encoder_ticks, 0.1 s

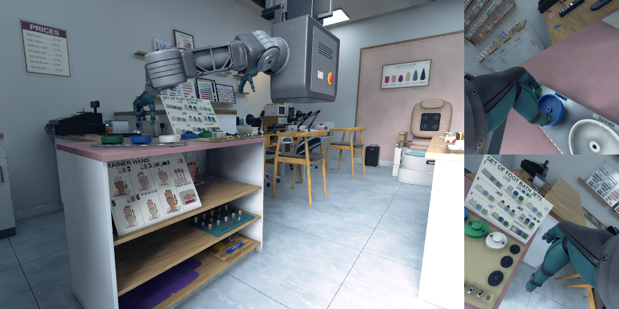R joints 64 60 -33 110 64 -97 34, 542 -333 1101, 0 0 -100, 100 0 0, 96, tips 15 -12 123, 21 106 124, 4 106 125, -13 107 122. L joints 47 67 -45 109 47 -75 52, 569 381 907, 0 1 -100, -96 -28 0, 39, tips 15 -10 125, 15 -84 126, 6 -43 75, -10 -40 66. Torso joints 269. Base. Camera -437 950 916, 65 -75 -15, -76 -65 0
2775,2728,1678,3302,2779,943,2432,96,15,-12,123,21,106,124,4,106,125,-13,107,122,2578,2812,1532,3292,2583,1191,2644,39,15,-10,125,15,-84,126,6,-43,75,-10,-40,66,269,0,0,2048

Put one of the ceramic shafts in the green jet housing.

2775,2729,1678,3302,2779,943,2432,96,15,-12,123,21,106,124,4,106,125,-13,107,122,2585,2784,1526,3356,2555,1126,2702,24,15,-21,125,15,-74,126,6,-43,75,-10,-40,66,269,0,0,2048
